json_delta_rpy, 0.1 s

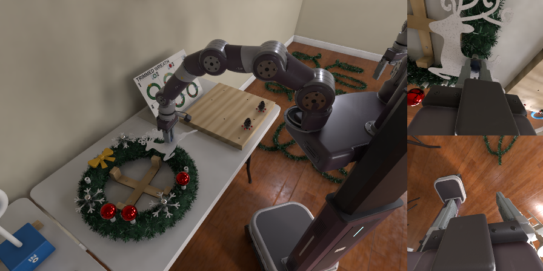R 316 -439 1066, 0 0 -100, 0 -100 0, 94. L 355 603 891, -1 4 -100, 77 -63 -3, 22. Base. Camera -425 671 1652, 69 -20 -70, -28 -96 0

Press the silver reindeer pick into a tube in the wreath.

{"right": {"position": {"x": -0.4, "y": -0.6, "z": -0.1}}, "left": {"position": {"x": -1.0, "y": -0.2, "z": -0.8}, "grip": 0.00}}
